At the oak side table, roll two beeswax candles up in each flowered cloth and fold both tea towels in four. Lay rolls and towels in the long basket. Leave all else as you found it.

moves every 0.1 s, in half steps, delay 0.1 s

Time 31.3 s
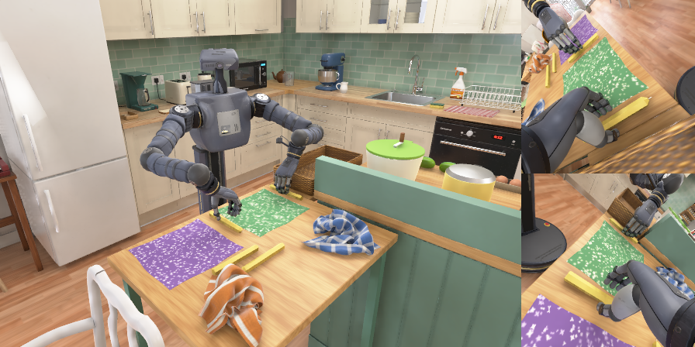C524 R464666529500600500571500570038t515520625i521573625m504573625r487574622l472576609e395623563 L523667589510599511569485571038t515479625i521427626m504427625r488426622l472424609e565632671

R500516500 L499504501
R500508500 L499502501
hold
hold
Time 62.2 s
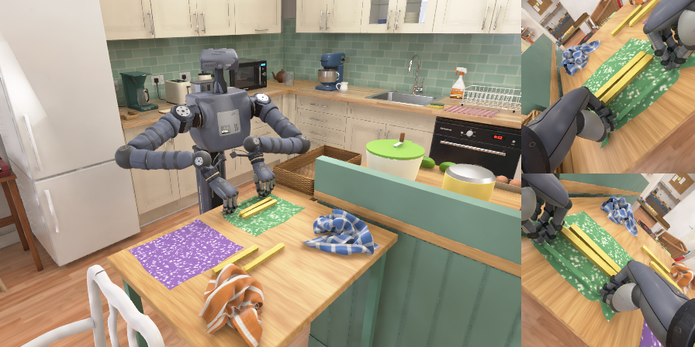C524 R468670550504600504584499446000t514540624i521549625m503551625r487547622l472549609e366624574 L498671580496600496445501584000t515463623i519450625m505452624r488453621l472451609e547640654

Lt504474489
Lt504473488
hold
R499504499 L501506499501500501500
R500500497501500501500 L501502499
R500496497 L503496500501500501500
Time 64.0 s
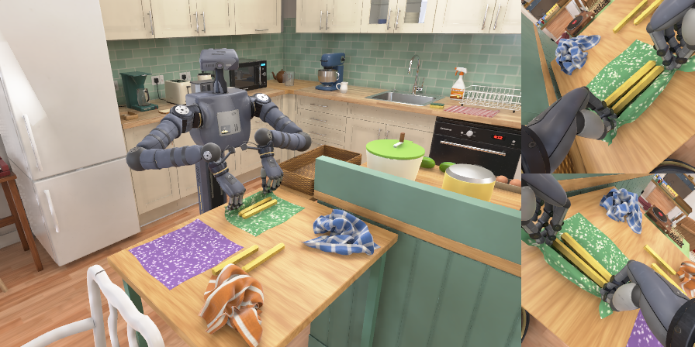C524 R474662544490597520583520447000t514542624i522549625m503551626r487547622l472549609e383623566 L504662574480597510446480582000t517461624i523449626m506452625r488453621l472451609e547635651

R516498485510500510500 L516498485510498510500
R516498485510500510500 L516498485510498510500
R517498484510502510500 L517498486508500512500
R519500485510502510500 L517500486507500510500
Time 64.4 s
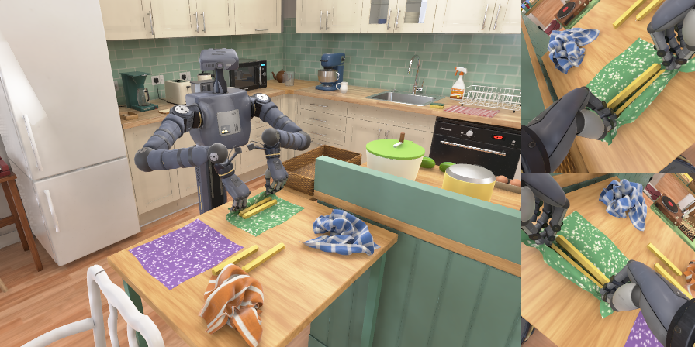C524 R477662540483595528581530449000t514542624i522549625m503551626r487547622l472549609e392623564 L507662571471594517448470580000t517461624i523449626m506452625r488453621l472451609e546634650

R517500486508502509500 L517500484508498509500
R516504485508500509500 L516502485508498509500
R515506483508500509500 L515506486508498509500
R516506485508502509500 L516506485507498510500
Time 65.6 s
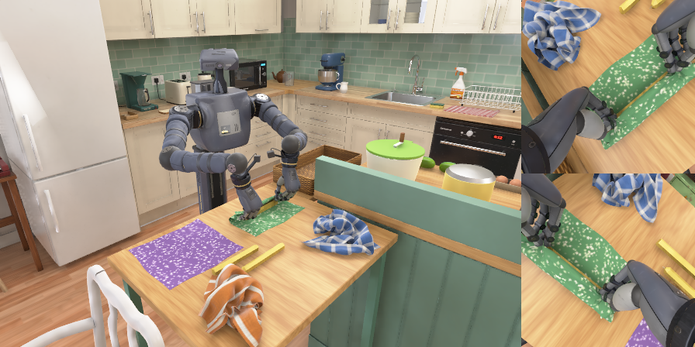C524 R485665533470585543573550453000t514542624i522548625m503551626r487547622l472549609e413621562 L515665563455584530452450572000t517461624i523449626m506452625r488453621l472451609e541630644

hold
hold
R503500497 L503500497
R504500496 L504500496
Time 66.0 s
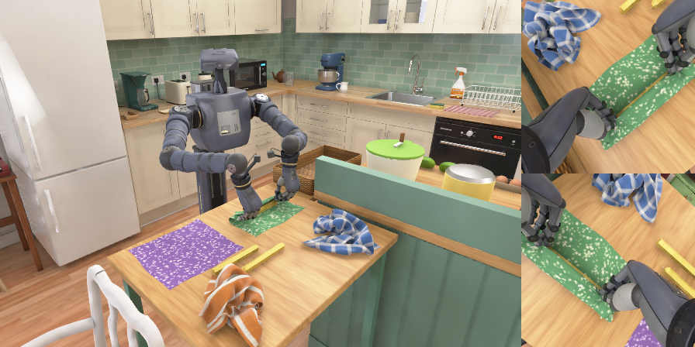C524 R485665532470585543573550454000t514542624i522548625m503551626r487547622l472549609e414621562 L515665563456585529452450572000t517461624i523449626m506452625r488453621l472451609e541630644

R509500495 L507500493
R509500492501502499500 L509500492
R510500490500502497500 L510500490497500500500
R512500492 L510500490
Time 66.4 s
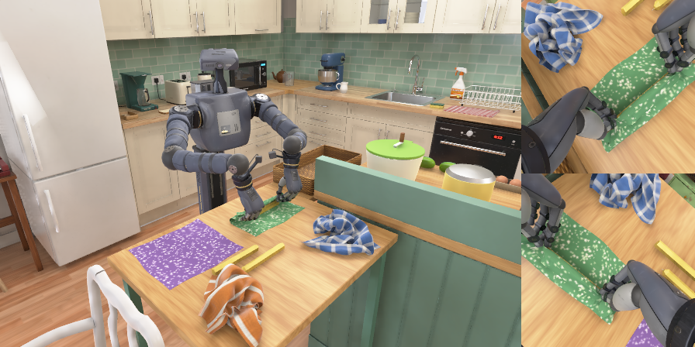C524 R487665531471585544573550453000t514542624i522548625m503551626r487547622l472549609e416621562 L517665561456585529452450572000t517461624i523449626m506452625r488453621l472451609e541629643

R510500493499500499500 L512500492499500499500
R509502492499500499500 L509500492497500497500
R510502490497500497500 L509500492497500497500
R510500490497500497500 L509500492497500497500
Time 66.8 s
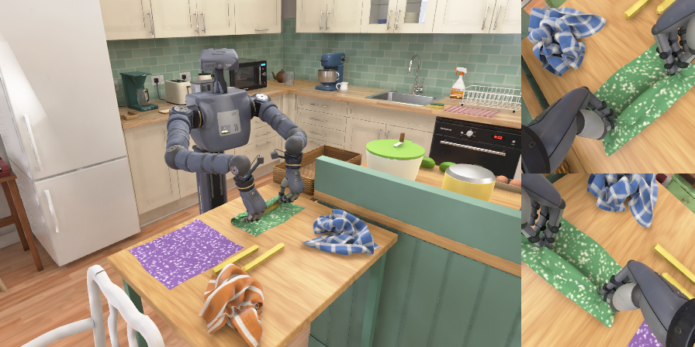C524 R489665529472586543574548453000t514542624i522548625m503551626r487547622l472549609e419620563 L519665559457586527452452573000t517461624i523449626m506452625r488453621l472451609e540628643

R509502492496500496500 L509502492496500496500
R509504492495500494500 L509506492496500496500
R507506493495500494500 L510508493495500494500
R507508493495498494500 L507508493495502494500
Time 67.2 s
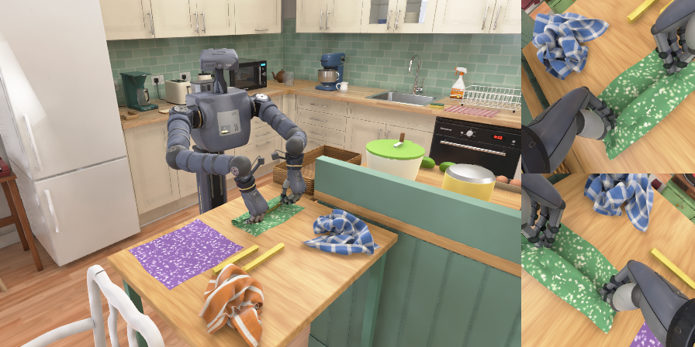C524 R492666527475588540576543451000t514542624i522548625m503551626r487547622l472549609e419621563 L521666557460588525450457575000t517461624i523449626m506452625r488453621l472451609e540628643

R506508495495498494500 L506508495495502494500
R504508496495500494500 L504508496496500493500
R503506497494500497500 L503506497497500494500
R503504497 L500504497497502497500
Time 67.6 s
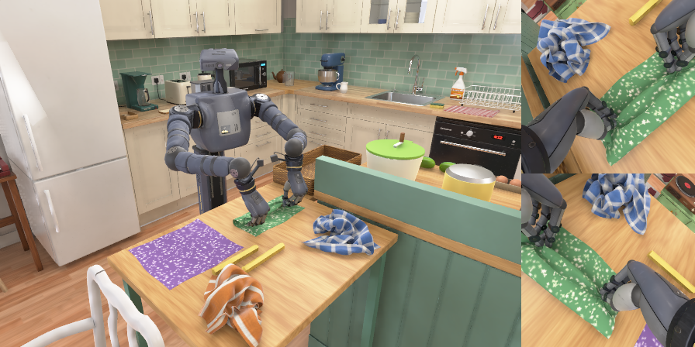C524 R493668526478591536577539450000t514542624i522548625m503551626r487547622l472549609e418622563 L523668556464591522449461577000t517461624i523449626m506452625r488453621l472451609e541628643

R503502500499500499500 L501502499
Le506494500
hold
hold
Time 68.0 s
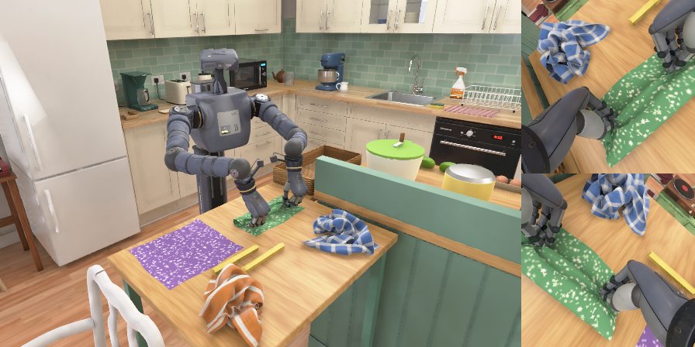C524 R493668525479591535578538450000t514542624i522548625m503551626r487547622l472549609e418623563 L523668556465591522449462577000t517461624i523449626m506452625r488453621l472451609e541628643

R500498500t505526488
Rt503516492i499492496m501498497r500505500l499505501 Lt501483492i497511495m498502497r499495501l499495501
Rt502498499i500508501m501509500r500510500l499513501 Lt499500498i498495499m499488500r500489501l499487501
Rt501485501i500516500m501515500r500517500l499519501 Lt498513500i499489499m499483500r499477502l500480501
Rt501481502i499518501m500514500r500513500l501518500 Lt499516502i498482501r500482500l501487500
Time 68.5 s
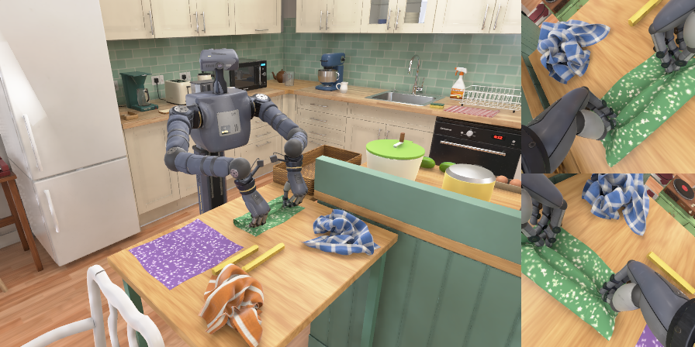C524 R493668525479591535578538450000t514543623i522551626m504554625r487551622l471554610e418622563 L523668556465591522449462577000t516460623i523448626m504449624r487448622l471446610e541628643

R500500500i499514499m500510500r501509499l501510499 Li499485500m500488500r500490499l501494499
Rt500493500i499506500r500507500 Lt500506501i499493500m500494500l501496499
Rt500498500r500505500 Lt500501500
hold
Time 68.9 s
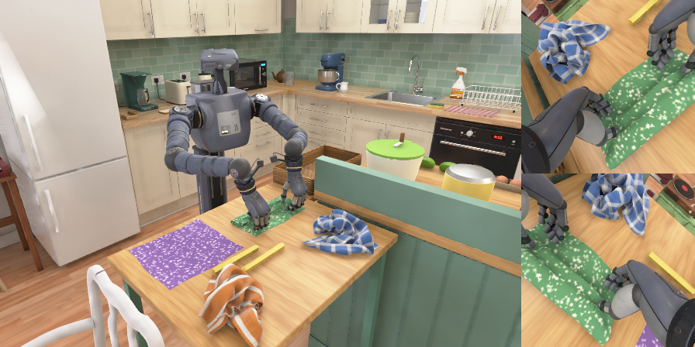C524 R493668525479591535578538450028t515525624i521569625m504569625r487567621l472571610e418622563 L523668556465591522449462577029t515475624i521431625m504431625r487431622l472431610e541628643

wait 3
Lt500501500
hold
hold
R500496500499498499500e497492497 L500498500499500499500
R501494499496498498500t500501500 L501494499497500497500
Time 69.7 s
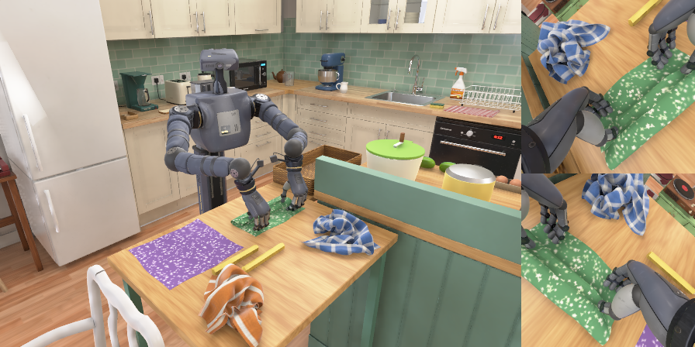C524 R493668525479591535578537450029t515525624i521569626m504569625r487569621l472571609e418622563 L523668555465591521449463578029t515475624i521431625m504431625r487431622l472429609e541628643

R502492496494498497500 L503490497496500493500
R503490497493498496500 L503488497495500491500
R503486497492498494500 L503488497495500491500t500499500
R503486497490498493500 L503486497495500491500
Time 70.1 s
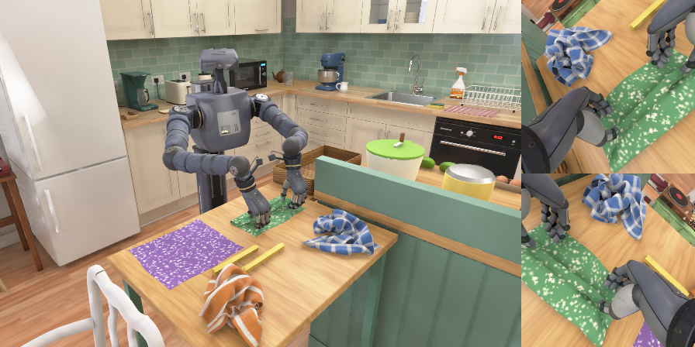C524 R494666524481594529580532450028t515526624i521569626m504569625r487569621l472571609e416621562 L524666555471594518447468579029t515475624i521431625m504431625r487431622l472429609e542627644

R501486499492500491500 L501486499493502493500
R501488499493500493500 L501486499493502493500
R503488497492500494500 L503488497493500493500
R504486499492500494500 L503488497495500491500
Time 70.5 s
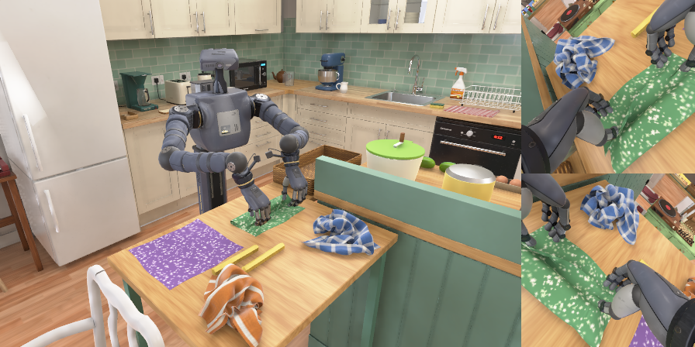C524 R495663524486596524582525448028t515526624i521569626m504569625r487569621l472571609e413621562 L524663554475596514447475581028t515474624i521431625m504431625r487431622l472429609e543627644

R501486499493498493500 L501486499495502491500
R501486499493498493500 L501486499493502493500
R501488499493500493500 L501488499493500493500
R501490499493500496500 L503490500496500493500
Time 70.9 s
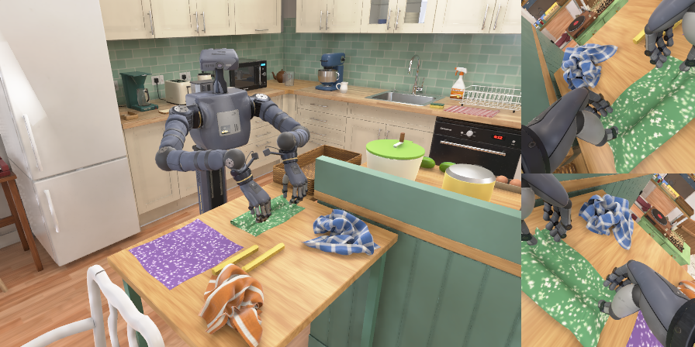C524 R495660523491598517583517447028t515526624i521569626m504569625r487569621l472571609e409622562 L525660553482598508446483582028t515474624i521431625m504431625r487431622l472429609e545626645

R501492499494500497500 L501492499497500494500
R501494499497500497500 L501494499497500497500
hold
hold
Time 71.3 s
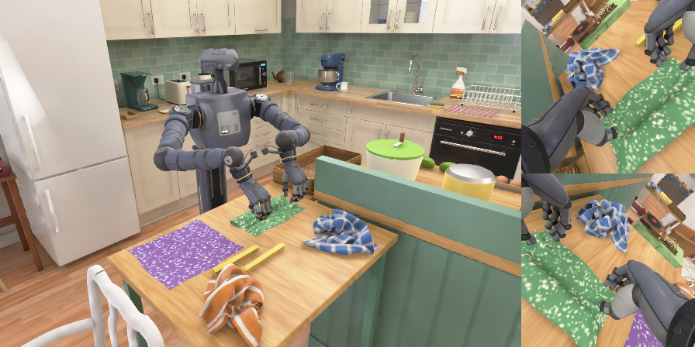C524 R496659522493599515584514447028t515526624i521569626m504569625r487569621l472571609e408621562 L526659553485599507445486583028t515474624i521431625m504431625r487431622l472429609e545625645

hold
R493496490499500499500t500493500i500507500m500507500r500507500l500507500 Lt500509500i500492500m500492500r500491500l500491500
R482494478496500496500 L497500500t500516500i500485500m500485500r500484500l500485500
R471492464495500494500t500494500m500505500 L490496498501498499500r500487500
R463492455495500494500 L480494497504494499500i500492500r500493500l500493499
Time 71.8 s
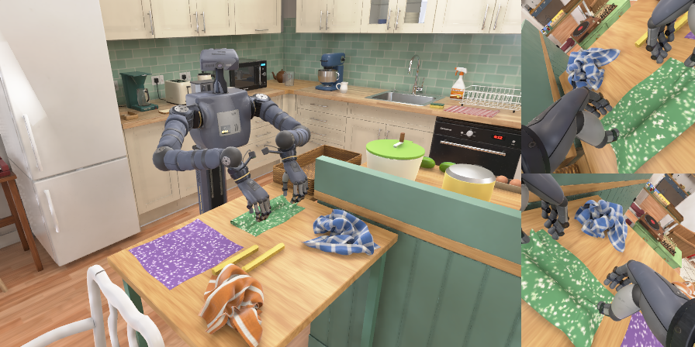C524 R494658520494599513584512447038t515521624i521574626m504574625r487574622l472576610e406621562 L525659553485599507445486583044t515482624i521424626m504424625r487423622l472420610e545625645

R460494452493500493500 L471492492506492500500
R458498452493500493500 L462492492508490500500e472474474
R460498458493500493500 L458492490508490500500e471462469
R463500464495500494500 L459494489508490500500e468464472
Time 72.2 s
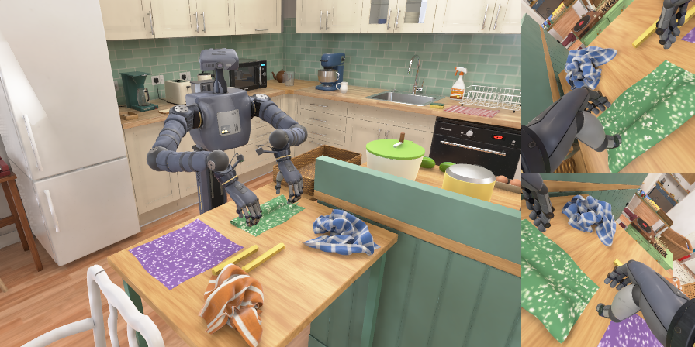C524 R484657508500600508584504446042t515519624i521575626m504575625r487576622l472578609e399622562 L518657552485598511440482578059t515490624i521416626m504416625r487416622l472414609e539620639

R474500472494500497500 L459500486508490500500e463464472
R481500480496500498500 L459504483507492502500e460470475
R490500490499500499500 L461508482506492500500e457474477
L462512483506492500500e454476477
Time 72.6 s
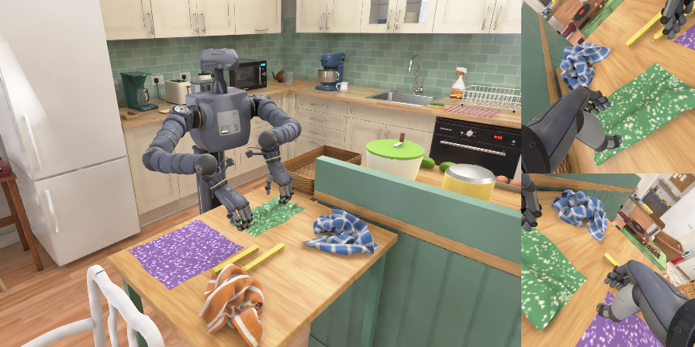C524 R479657503502600504584500446042t515519624i521575626m504575625r487576622l472578609e397622563 L510658549483597515435477573060t515490624i521416626m504416625r487416622l472414609e532615635

L465516486504494502500e458480479
L468520489504494502500e461488485
R501498501e497494500 L477526497e476496492
L484528504e496506501
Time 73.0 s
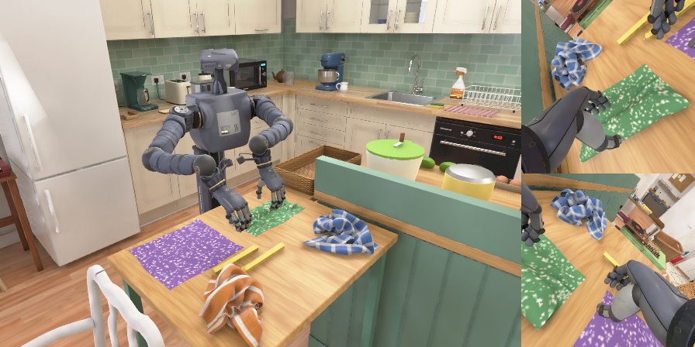C524 R479657503503600504584500446042t515519624i521575626m504575625r487576622l472578609e397622563 L502661546482597518431474568060t515490624i521416626m504416625r487416622l472414609e522610630

L491526505e501508501
L496520504e500508500
Le500506500
L499502501
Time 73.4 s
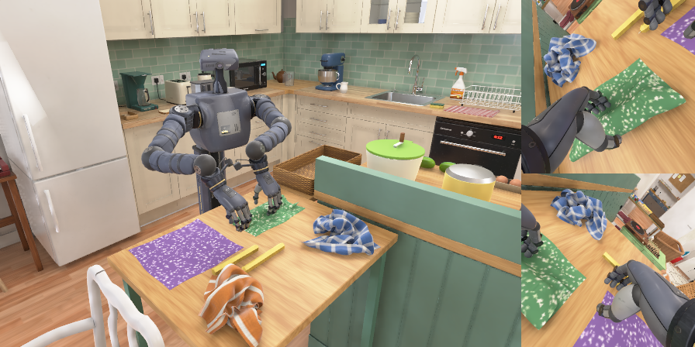C524 R479657503503600504584500446042t515519624i521575626m504575625r487576622l472578609e396621563 L499667547482597518431474568060t515490624i521416626m504416625r487416622l472414609e521612630

hold
hold
L498496504
L496494507
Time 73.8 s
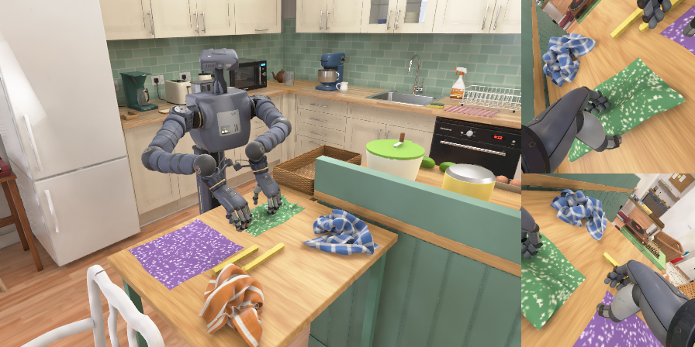C524 R479657503503600504584500446042t515519624i521575626m504575625r487576622l472578609e396621563 L499667547482597518431474568060t515490624i521416626m504416625r487416622l472414609e521612631

L493494507
L493492507
L496492507
L496492507
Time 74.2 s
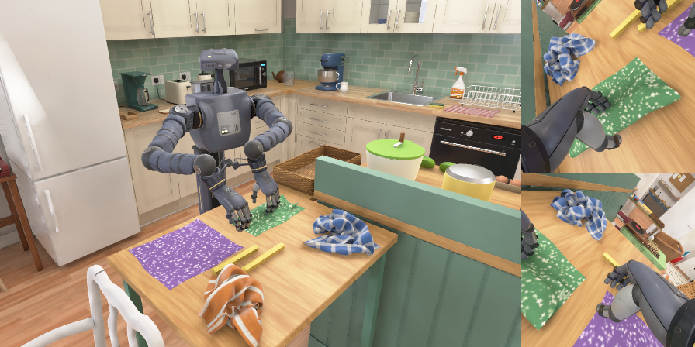C524 R479657503503600504584500446042t515519624i521575626m504575625r487576622l472578609e396621563 L498665548482597518431474568060t515490624i521416626m504416625r487416622l472414609e523612631

L494494505499500501500
L494494505
L493494507
L493494507
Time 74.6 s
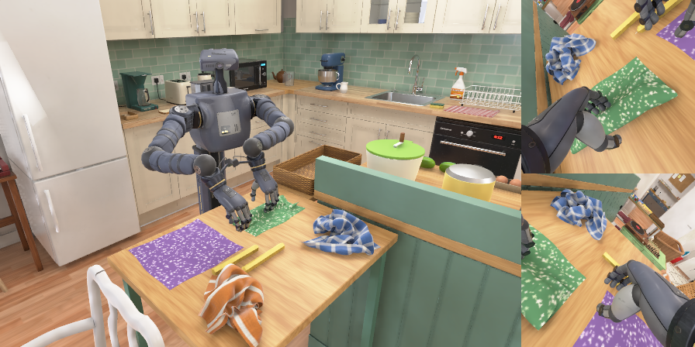C524 R479657503503600505584500446042t515519624i521575626m504575625r487576622l472578609e396621563 L497664550481597518431474568060t515490624i521416626m504416625r487416622l472414609e525611631

L491494508
L491496508
L493496507
L494498508
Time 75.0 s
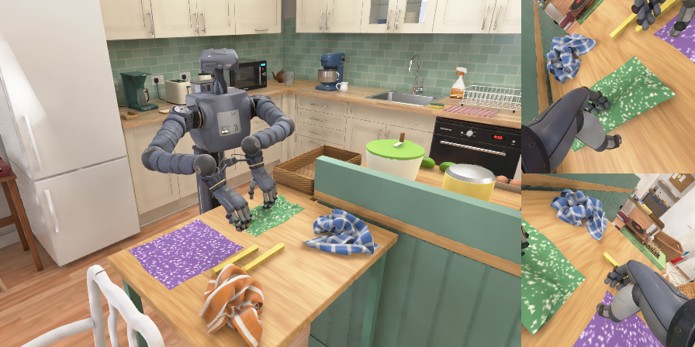C524 R479657503503600504584500446042t515519624i521575626m504575625r487576622l472578609e396621563 L495663551481597518431474568060t515490624i521415626m504416625r487416622l472414609e525611632

L493498510m499500500
L491498508
L493500507
L491500508
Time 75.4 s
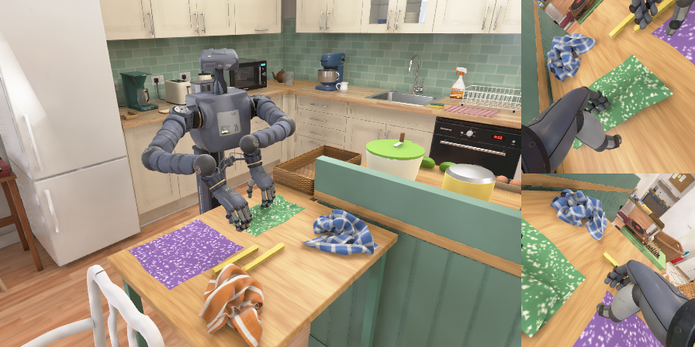C524 R479657503503600504584500446042t515519624i521575626m504575625r487576622l472578609e396621563 L493663553481597518431474568060t515490624i521415626m504416625r487416622l472414609e526611632

L491500508
L491500508m501500500
L491500508
L493500507
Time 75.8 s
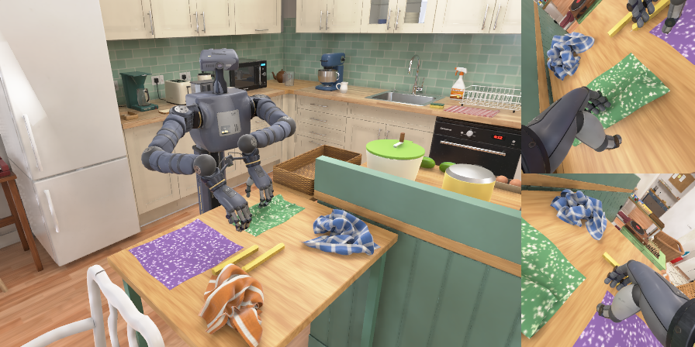C524 R479657503503600504584500446042t515519624i521575626m504575625r487576622l472578609e396621563 L492663555481597518431474568060t515490624i521415626m504416625r487416622l472414609e527611632

L494500508
L494502508
L496502504
L499500501
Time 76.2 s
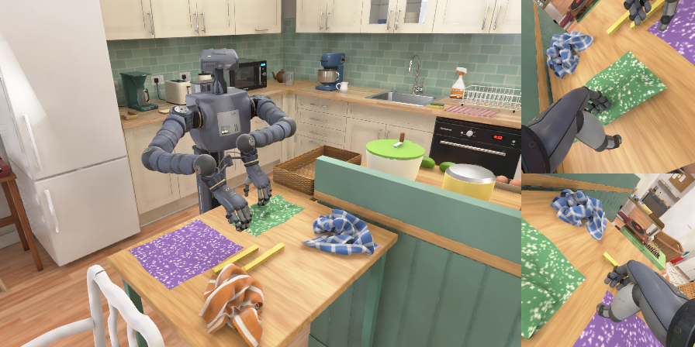C524 R479657503503600504584500446042t515519624i521575626m504575625r487576622l472578609e396621563 L490663556481597518431474568060t515490624i521416626m504416625r487416622l472414609e527612632

hold
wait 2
L501494499
L504488496501500499500
L507490493
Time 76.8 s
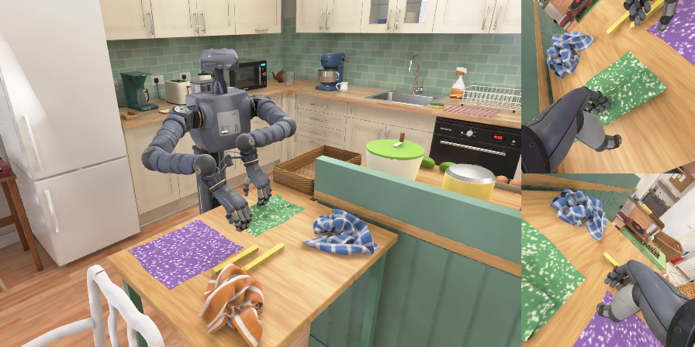C524 R479657503503600504584500446042t515519624i521575626m504575625r487576622l472578609e396621563 L490662556481597518431474568060t515490624i521416626m504416625r487416622l472414609e527612632

L509494492
L510498490
L510500490
L510500490
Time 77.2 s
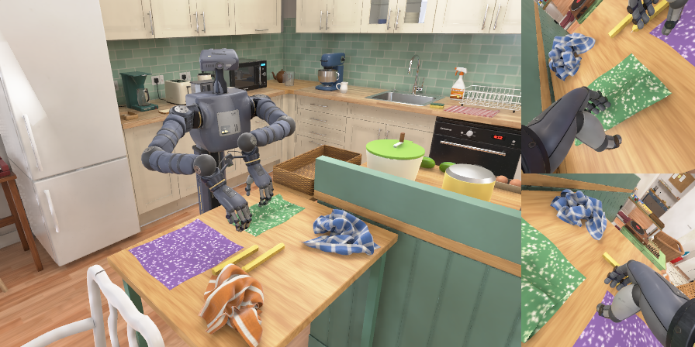C524 R479657503503600504584500446042t515519624i521575626m504575625r487576622l472578609e396621563 L492661554482597518431474568060t515490624i521416626m504416625r487416622l472414609e526611632

L510500490
L510500490
L510502490
L509506492
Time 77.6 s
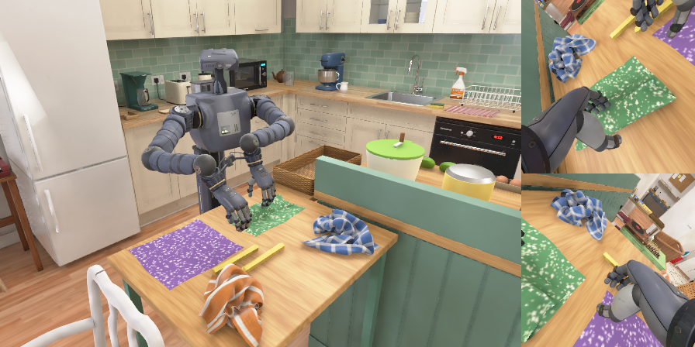C524 R479657503503600504584500446042t515519624i521575626m504575625r487576622l472578609e396621563 L495661552482597519431474568060t515490624i521416626m504416625r487416622l472414609e525611631

L509510495
L507512496
L504514496
L501514499
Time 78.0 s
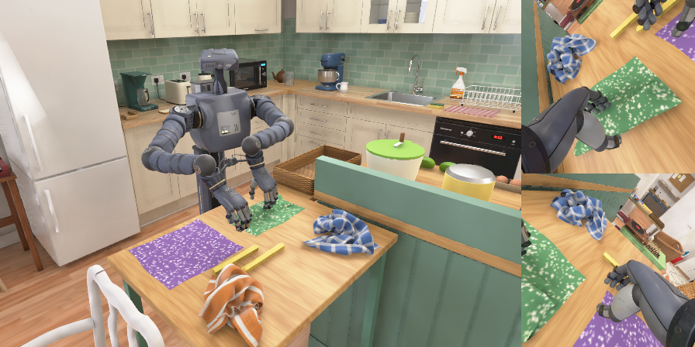C524 R479657503503600504584500446042t515519624i521575626m504575625r487576622l472578609e396621563 L496664550482597518431474568060t515490624i521416626m504416625r487416622l472414609e524611631

L499514501
L496510504
L494506505
L494500508
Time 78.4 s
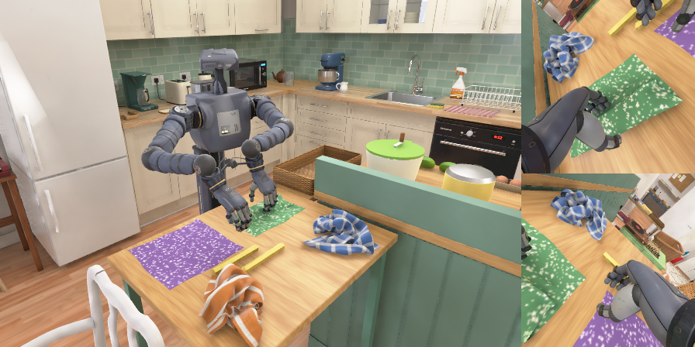C524 R479657503503600504584500446042t515519624i521575626m504575625r487576622l472578609e396621563 L495666551482597518431474568060t515490624i521416626m504416625r487416622l472414609e524613631

L493494510e507492502
L491490508
L491490508
L491492508500500500500
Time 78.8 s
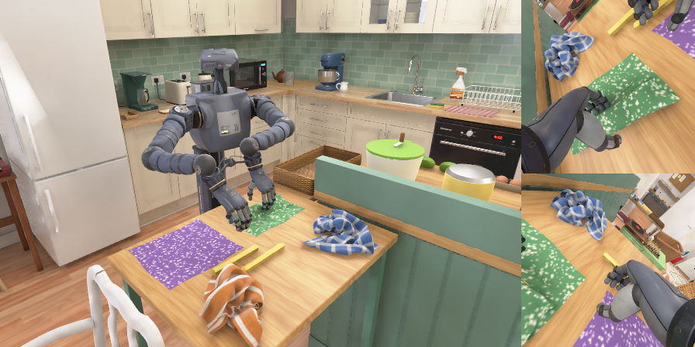C524 R479657503503600504584500446042t515519624i521575626m504575625r487576622l472578609e396621563 L494665552482597518431474568060t515490624i521415626m504416625r487416622l472414609e525612632

L491492508
L490492510
L488494511
L488496511
